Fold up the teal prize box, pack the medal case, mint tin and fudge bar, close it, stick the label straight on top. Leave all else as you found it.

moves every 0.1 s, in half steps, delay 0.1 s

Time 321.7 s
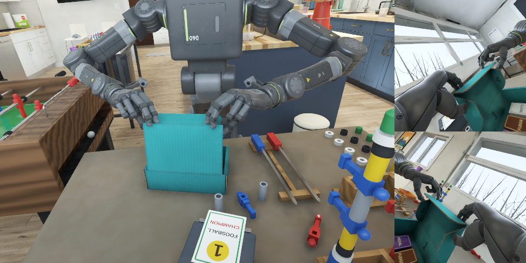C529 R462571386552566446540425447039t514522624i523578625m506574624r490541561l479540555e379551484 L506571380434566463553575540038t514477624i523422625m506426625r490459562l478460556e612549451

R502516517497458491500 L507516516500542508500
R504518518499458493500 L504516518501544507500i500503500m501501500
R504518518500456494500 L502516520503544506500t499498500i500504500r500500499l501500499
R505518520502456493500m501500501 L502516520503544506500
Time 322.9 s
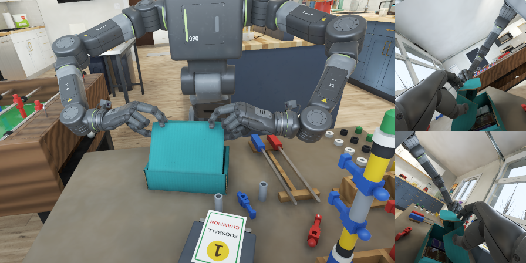C529 R464579397580559494558420485037t514522624i524577625m506572624r490541560l478540554e385537464 L507579391422559518560580498040t514479624i523421625m507427625r491459561l479460555e597531432

Rt500501500
Ri500499500m501501500r500499501l501499501
R503498503500498500500t501500500r500499502l501499502 Lt500497499
Rm500501501r500499503 Lt500496499
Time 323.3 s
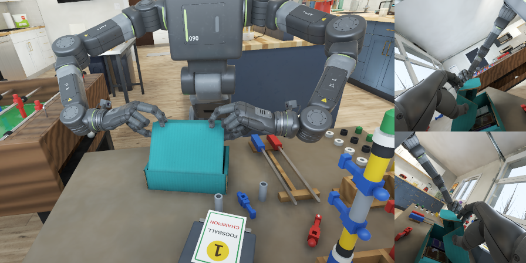C529 R464579397580559494558420485039t514521624i524577625m506572625r490541560l479540554e385537463 L507579391422560518560580498040t514479625i523421625m507427625r491459561l479460555e597531432

Rl500499502
Ri500499500r500500502 Li501500500
R503498503501502501500t500501500r500500501l500500501 L500496503499498499500t500498500i501497500m500497500
R503498511505512511500i500499500r500500499l500501499 L501490504497492494500
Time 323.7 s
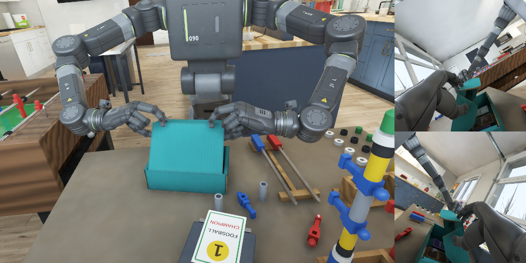C529 R464578397580559495558420486040t514520624i524577625m506573625r490541562l479539557e385537463 L507579391422560518560580498040t514479624i524421625m507427625r491459561l479460555e597531432

R502498517511522523500t500499500i500501500 L505484506497488489500t501500500i500496500m500496500
R502498523512528530500m500501500 L510480507498484486500t501501499i499498500m500497500
R502496523512528530500m500499499 L511480506496484484500
R502496523512528530500t501500500i500501500m500500499 L508482506499480482500t501508500i500495500m500492500r500500502l500500502
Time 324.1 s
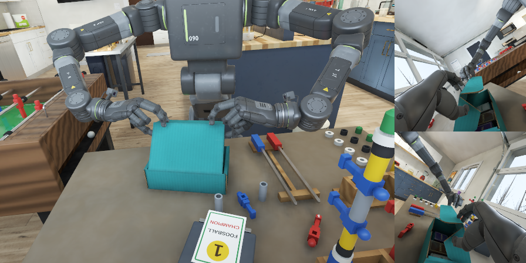C529 R464579399570571488566430472044t513518624i524579625m506576626r490541561l478540556e379532468 L508576391425566511566575502047t514482624i524417625m507423625r491459561l479460555e602527434

R502498520512528530500t501499500i500502500m500500499 L504488507502478479500t501515500i500489500m500487500l500501502
R501498518513528531500 L500492508508474476500t500520501i500487500m500483500r500501503l500501503
R501498518513528531500t500498500i500502500m501500499 L495494510511474473500t500515500i500489500m500487500r499500502
R502498517513530531500i499501500 L494496508512472472500i500495500r499500502l500500502
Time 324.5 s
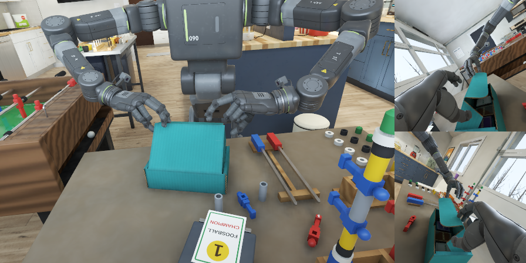C529 R463579403551584484572448454047t514518624i525581625m506578625r490541561l478540555e375522473 L509575392435576502575564514077t515499625i524405626m507407625r491460564l479461558e609521437

R504498518512530530500t500498500i499502500m501499500 L494496508512472472500i500499500r500500502
R502498520513528531500i499501500 L494496508512472472500
R500500517512526530500m500498500 L494496508511472473500t500501500
R497502511508518520500t500499500m500496499 L491496508511472473500
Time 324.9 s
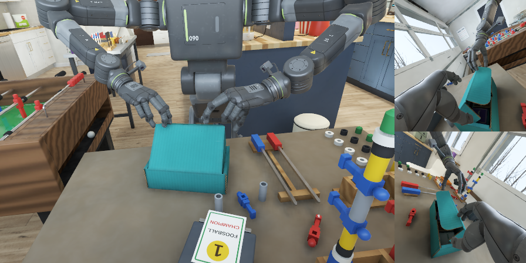C529 R463579406531594483570466437051t514516624i525584625m507581626r490541561l478540555e377503469 L508575393450587498581548534086t515503624i524402626m507403625r490460566l479461559e610511438

Ri499499500 L491496508512472472500
Ri499498500m500497499 L491496508511472471500
Ri499497500 L491496508511472471500
R499500501m500497500 L491496508511472471500
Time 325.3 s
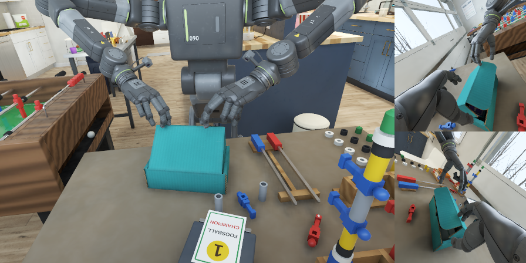C529 R463579407524596484567472432051t514515624i524585625m507578625r490541561l478540555e382494466 L508575394467594497580530552086t515504624i524402626m507403625r490460566l479461559e603496435

Ri499496500 L493496507512472472500
L493498507511472473500
Rm499499500 L493500507511470476500t500497500i500503500m500502500e414432496
Ri500497500 L491502508510470479500t500495501i500501500e422452496
